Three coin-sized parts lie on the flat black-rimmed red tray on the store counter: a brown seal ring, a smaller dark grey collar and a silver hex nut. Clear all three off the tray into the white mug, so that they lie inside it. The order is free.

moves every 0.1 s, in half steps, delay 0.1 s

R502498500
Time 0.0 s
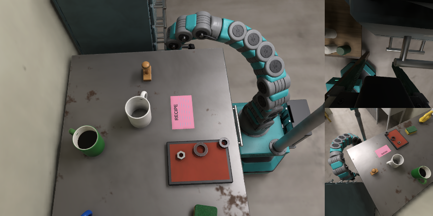C566 R506788435500600500497500600080e566715429

R502494500
R500484500e500484500
R500468498e500468500
R502456498e502460500
R502448500e500456498
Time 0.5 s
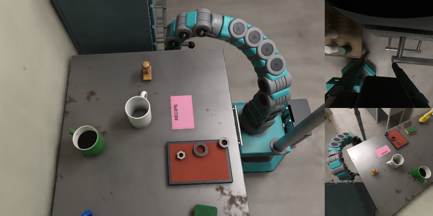C566 R506782435500600500497500600080e565711429

R500446502e500454498
R502502498
hold
hold
hold
hold
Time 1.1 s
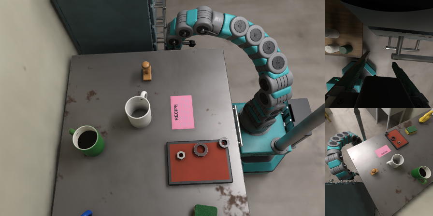C566 R506781435500600500497500600080e566708429

R516498501500494500464
R534498501500486502500e538490511
R552498502498482504500e560482514
R560498502498478504500e570486514
R552496500498482504500e558486508
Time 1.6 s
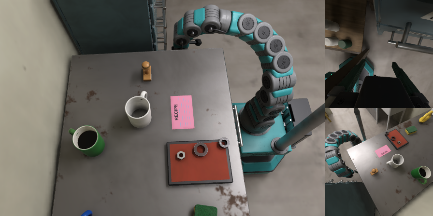C566 R516781435498600500483500599071e578705432

R538498499498488502500e540490503
R518498501498494500500e518494501
hold
hold
hold
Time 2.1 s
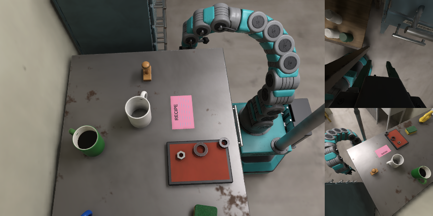C566 R521780435497600499478501598044e583703432

hold
R500490500e500492500
R500474500e500476500
R502460500e502462500
R502450500e502456498
R500452500e500458498
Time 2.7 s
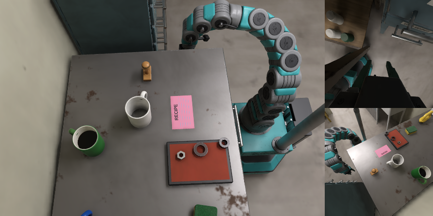C566 R521774435497600499478501598044e583696432

R500458500e500460500
R500458500e500460500
R502460500e500462500
R502464500e502464500
R500470500e500466502
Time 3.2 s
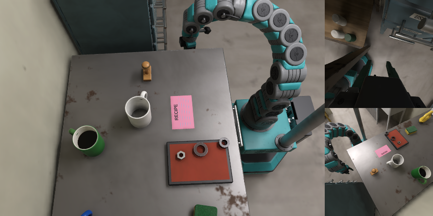C566 R521763435497600499478501598044e583687432

R500482500e500476504
hold
hold
hold
R500496498
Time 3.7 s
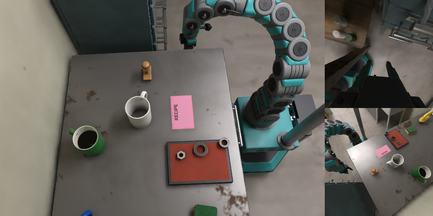C566 R521759435497600499478501598044e583682432

hold
R500484498500498504500e508488494
R500460496498498508500e520474487
R500430492498498514500
R498406490495498520500
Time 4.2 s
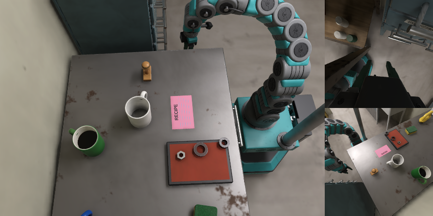C566 R521755435494600498477501597044e585679431

R498392490493498524500
R500390488493498524500
R498392488493498524500
R498390490493498524500
R499390484493496524500
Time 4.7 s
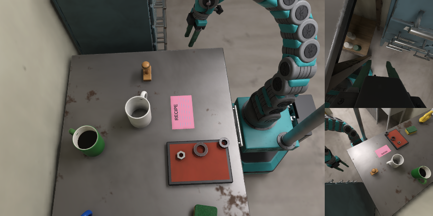C566 R521723432471595492475500597044e600668428

R497390480493494524500
R495400462493490520500
R492414438493484518500
R489438414493476516500
R490466398492470510500
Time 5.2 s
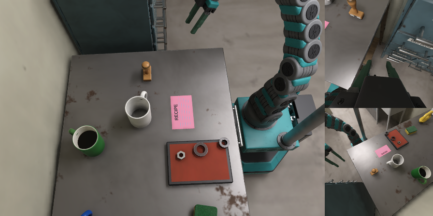C566 R520697423455588484467501594044e604662425

R488486390494466506500
R488496386494464504500
R490500386494466502500
R490502386494466502500
R490502386494464504500
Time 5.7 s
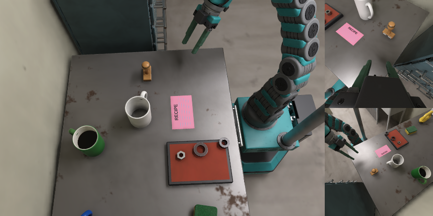C566 R517693393458584466440503580044e599661422

R490502386494464504500
R490504386494466504500
R490504386494466502500
R490504386494466502500
R490504388494466504500
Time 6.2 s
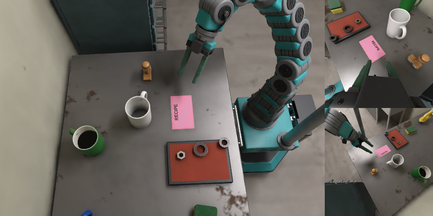C566 R514693361470581450417504556044e586662414

R492502390492466506500
R492500390492466506500
R490500390494466504500
R490502390494468504500
R492502396492470504500
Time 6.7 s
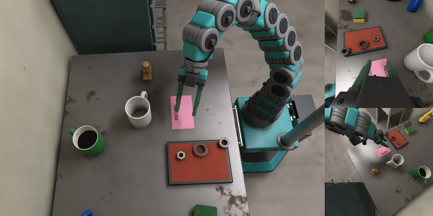C566 R511694327488578438403503522044e567663395

R491502406492472504500
R494502430494478504500
R498500456496486504500
R501498478
R502498494
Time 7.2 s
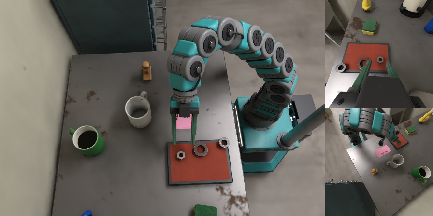C566 R509695307499575434400501502044e557666382

hold
hold
hold
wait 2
R502496504
hold
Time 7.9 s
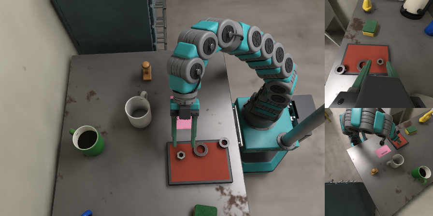C566 R509695306499574433400500502044e557666382

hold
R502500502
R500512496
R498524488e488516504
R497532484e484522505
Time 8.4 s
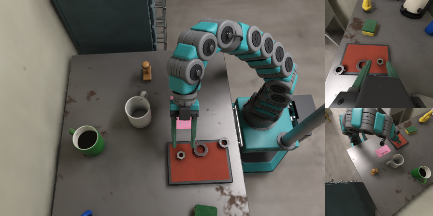C566 R509697305498575433400500503044e557667382

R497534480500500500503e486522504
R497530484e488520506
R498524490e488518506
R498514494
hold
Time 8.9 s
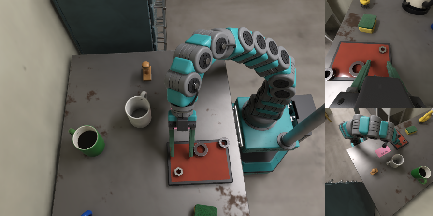C566 R508705301499575433400501502047e553673383

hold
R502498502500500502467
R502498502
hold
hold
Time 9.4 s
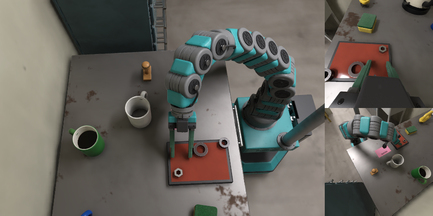C566 R508705301498575433400500502039e553673383

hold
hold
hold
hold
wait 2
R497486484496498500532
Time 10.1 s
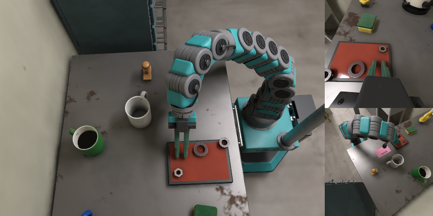C566 R508705301498575433400500502014e553673383

R491474466494496500500
R491474462494496500500e488506452
R495478470494496500500e489508458
R497486482
R496492492498500502500
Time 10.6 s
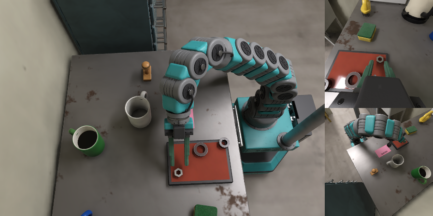C566 R505700292501571430400501499040e551673372

hold
hold
hold
R502510492500498500500
R501520482500496500500
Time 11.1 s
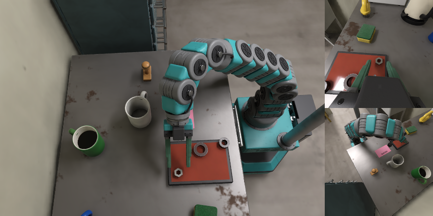C566 R505700291501571430400500498046e551673372

R501524478500496500500
R503520480498496500500
R502510490
hold
hold
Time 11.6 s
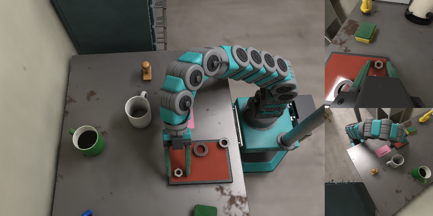C566 R505705286504571429400500495046e549677369

R502496502500500500468
R502498502
hold
hold
hold
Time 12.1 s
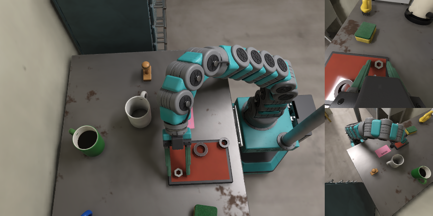C566 R505705287504571430400500495043e549677369

hold
hold
hold
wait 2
R502476502500508500500
R500456504500516500500
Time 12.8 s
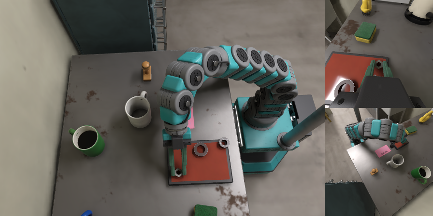C566 R505705287504571430400500495023e549677369

R491444518500524500500
R479442533500530500500
R470442549500534502500
R464448559500536500500
R460452565500534500500
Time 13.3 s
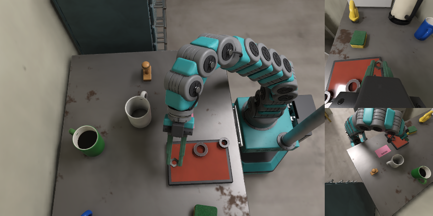C566 R501691293486571431402500519023e555669371

R458460567500534500500
R456470571500536502500
R455478575502536502500
R453488578502536500500
R451498580502536498500
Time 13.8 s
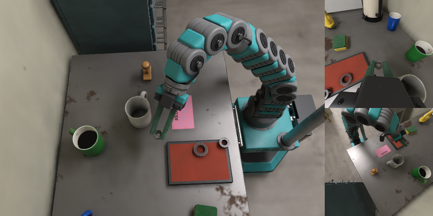C566 R488681312464571439414500551023e560663375

R453502582502534500500
R457502579502534500500
R466500565500528500500
R474498545500520500500
R487498528500512500500
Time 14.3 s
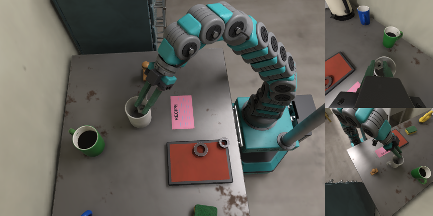C566 R475682334448572455435500576023e561663381

R496498514
R500496508500502502500
R500498502
hold
hold
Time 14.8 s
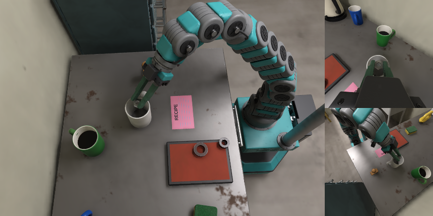C566 R473682337445572457438500579023e561663382

hold
hold
hold
R504498500
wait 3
R500510500
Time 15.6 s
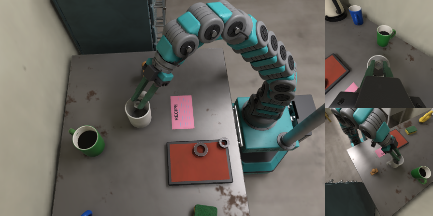C566 R474682336446572457438500579023e561663382

R496524498
R494530496
R492530496
R494528496
R496524498500500500510
